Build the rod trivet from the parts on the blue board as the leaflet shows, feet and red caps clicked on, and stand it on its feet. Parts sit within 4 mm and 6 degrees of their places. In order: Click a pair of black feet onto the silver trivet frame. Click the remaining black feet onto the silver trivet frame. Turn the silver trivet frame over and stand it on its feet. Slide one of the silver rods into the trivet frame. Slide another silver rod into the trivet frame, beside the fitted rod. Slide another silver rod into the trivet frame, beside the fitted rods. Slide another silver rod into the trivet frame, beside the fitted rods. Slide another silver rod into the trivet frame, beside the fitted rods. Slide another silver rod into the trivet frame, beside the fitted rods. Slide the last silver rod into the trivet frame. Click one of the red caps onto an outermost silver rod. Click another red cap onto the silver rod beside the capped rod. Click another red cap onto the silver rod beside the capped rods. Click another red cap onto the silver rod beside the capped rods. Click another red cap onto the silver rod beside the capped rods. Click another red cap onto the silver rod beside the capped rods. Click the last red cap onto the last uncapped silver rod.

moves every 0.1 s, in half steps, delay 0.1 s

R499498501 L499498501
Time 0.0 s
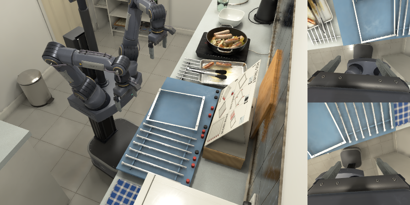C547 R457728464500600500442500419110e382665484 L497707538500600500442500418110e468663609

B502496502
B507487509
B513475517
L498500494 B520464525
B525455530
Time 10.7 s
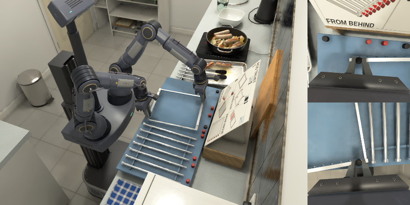C547 R481767477519598492461500408018e423665438 L561767505519598492462500407019e488676545

hold
L498496501
hold
R498504501 L498504501
R497512499500500500513 L497510499500500500513
R497510499 L497508499
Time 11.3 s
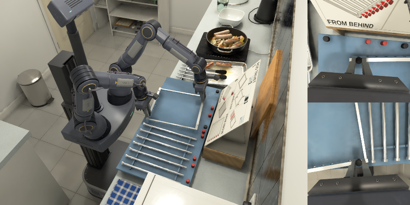C547 R481768478519598492461500408018e424665439 L561768505519598492462500407019e488676545

hold
hold
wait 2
L498500501
hold
hold
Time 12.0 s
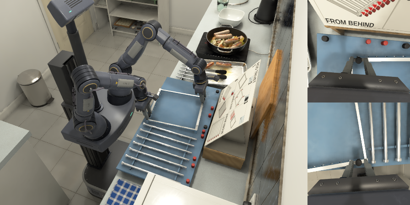C547 R481769477519598492461500408031e424665439 L561769505519598492462500407032e488676545

hold
R500496500 L498496501
R504474498 L499476503
R512454498499498498500 L508454510500496500500
R543450490498496496500 L531452528500486500500
R576460481500494496500e528510489 L556466552500478500500
R597468477500494496500 L571490564500472500500
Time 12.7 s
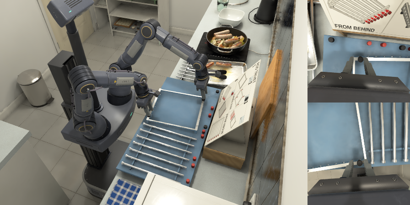C547 R487760476521598492463500407031e424665437 L565761509520598493468500405032e489677546

R599470478497494495500 L573508567500470500500
R596474480497494495500 L566526562502472499500
R595480478499494494500 L557536555502476499500
R597492477499492494500 L542534539500482500500
R600502475498492492500 L527524529499488498500
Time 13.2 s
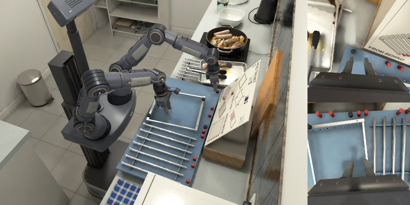C547 R514754470525597492469500405031e438671437 L583766525520598498492500400032e499686546

R597514477498494492500 L511510512
R595522478499494494500
R593532479499494494500
R593538479499494494500 L497498499
R591540478499494494500
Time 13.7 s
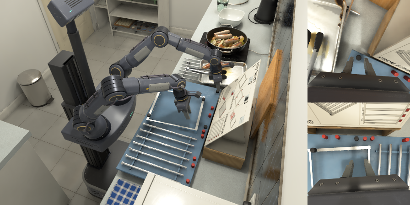C547 R540760464530595492474500403031e455682439 L586768528521598499495500400032e500687546

R583538480499494494500e561562503
R564530483499496494500e548554501
R540520490
R519508497498498496500
R504502500499498498500
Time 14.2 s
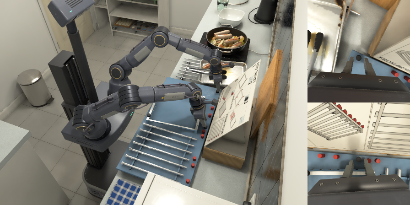C547 R558768460533594493478500403031e466693440 L586768528521598499495500400032e500687546

hold
hold
R497514499 L499514498
R497528499 L497530499
R497536499 L497536499
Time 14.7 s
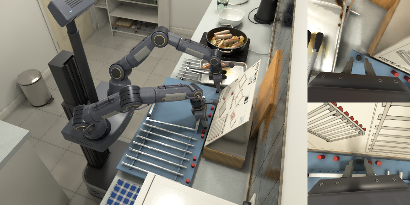C547 R558770460533594492479500402031e467695440 L586770528521598499495500400032e501688546

R497530499 L497530499
R496518500 L497516499
L497504499
R497498499
R497498499500500500468 L497498499500500500468
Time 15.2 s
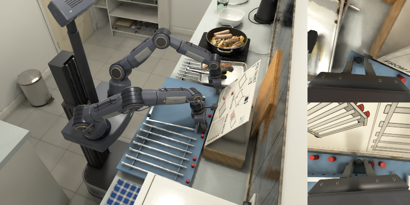C547 R558775460533594492479500402031e467696440 L586776527521598499495500400032e502689546

hold
hold
hold
hold
hold
hold
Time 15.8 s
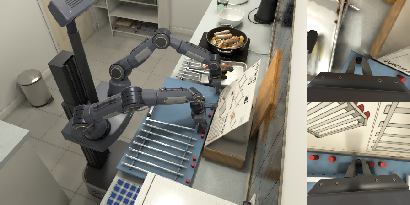C547 R558775460533594492479500402018e467696440 L586776527521598499495500400019e502689546

hold
R496470497 L496472500
R489442497 L490446499
R461430492 L461440499502496499500
R433442486 L426454497502492499500
R435470485 L401472497500488500500
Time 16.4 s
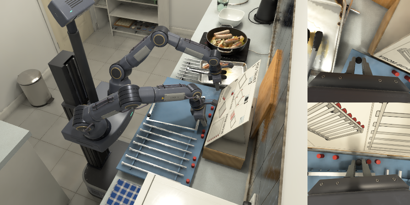C547 R553765459533594492479500402018e460687438 L581767527521598499497500400019e494681547

R456500490 L393486497501488502500
R481512494 L393496497501488502500
L393496497501488502500
R496500500 L392494498500488500500
R496498500 L392492498500488500500
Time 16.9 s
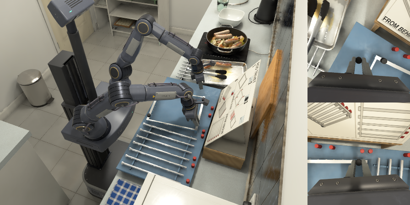C547 R546764457533594492479500402018e456684436 L554764527521598502508500400019e475668553

L392492498499488503500
L392494498499488503500
L394494498501488502500
L391494496500488500500
L391494496500488500500
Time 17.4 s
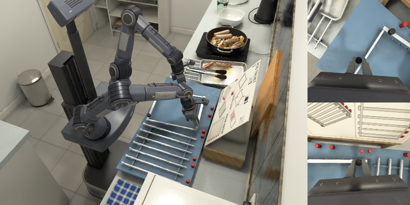C547 R546764457533594492479500402018e456684436 L526763526521598504519500402019e458663564

L392494498501488502500
L394494498501488502500
L403496498501490502500
L428508498501492502500
L458518498
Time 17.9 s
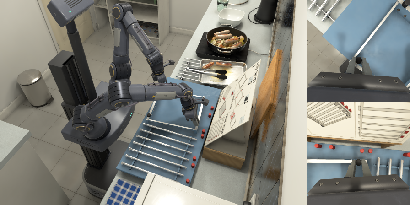C547 R545764457533594492479500402018e456684436 L499762526520598506529500404019e448665577

L483514498
L495504498500500500500
hold
hold
R498504501 L497504499
R497512499 L497512499
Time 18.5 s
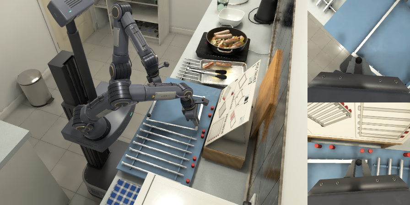C547 R546764457533594492479500402018e456684436 L496765525520598506530500405019e448665576

R497516499 L497514499
R499512498 L497512499
R498506501 L497508499
hold
hold
